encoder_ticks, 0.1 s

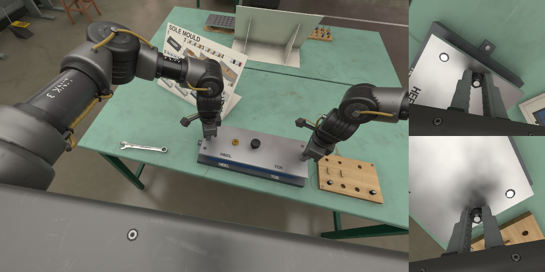R joints 87 41 -120 103 -59 -9 -95, 471 -316 881, 0 0 -100, 91 -43 0, 16. L joints 83 5 -113 83 -66 -4 96, 506 57 881, 0 0 -100, 96 28 0, 16. Torso joints 833. Base. Head 9 59. Camera 118 11 1513, 52 8 -85, 15 -99 0
3040,2517,683,3224,1373,1943,972,16,2998,2101,764,2997,1298,2001,3135,16,833,0,0,2048,2149,2714

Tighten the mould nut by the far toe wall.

3013,2529,731,3223,1339,1931,1297,0,3023,2089,717,3007,1340,2027,2835,0,833,0,0,2048,2148,2714
